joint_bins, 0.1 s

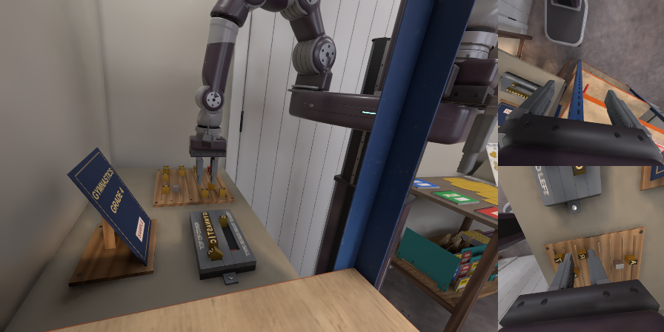R joints 8 34 52 84 3 10 97, 385 -235 921, -1 1 -100, 95 -31 -1, 28. L joints 5 4 20 142 0 14 -5, 269 207 1111, 0 0 -100, 0 100 0, 94. Torso joints 877. Base. Camera 672 307 1166, -60 -74 -30, -79 60 11

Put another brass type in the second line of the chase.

128 129 128 127 128 128 127 76 128 128 128 128 128 128 128 255 128 128 128 128
